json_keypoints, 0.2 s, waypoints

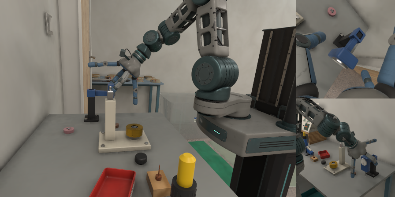R 529 -168 144, 64 0 -77, 0 -100 0, 122, tips 0 -69 157, 124 0 138, 0 72 158, -124 0 138. Base. Camera 564 603 297, -24 -94 -25, -97 23 6
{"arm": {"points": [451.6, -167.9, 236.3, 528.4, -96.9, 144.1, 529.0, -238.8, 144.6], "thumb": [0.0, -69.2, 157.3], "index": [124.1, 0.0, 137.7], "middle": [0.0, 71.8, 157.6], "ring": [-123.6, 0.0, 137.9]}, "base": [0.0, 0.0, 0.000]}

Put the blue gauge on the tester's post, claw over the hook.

{"arm": {"points": [453.2, -166.9, 234.6, 530.3, -114.4, 142.4, 530.6, -220.0, 143.1], "thumb": [0.0, -49.0, 157.3], "index": [124.2, 0.0, 137.6], "middle": [0.0, 52.8, 157.6], "ring": [-123.9, 0.0, 137.6]}}
